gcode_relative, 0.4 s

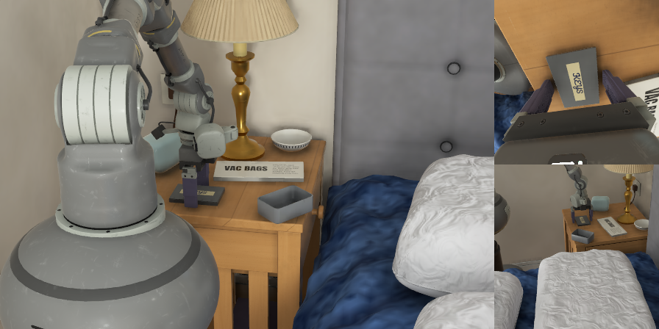R 570 10 633, 0 0 -100, 100 0 0, 94. Camera -1023 -426 1452, 89 18 -42, 19 -98 -1

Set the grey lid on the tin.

G91 G1 X0.2 Y0.1 Z0.6 A0.0 B0.0 C0.0 S53.6
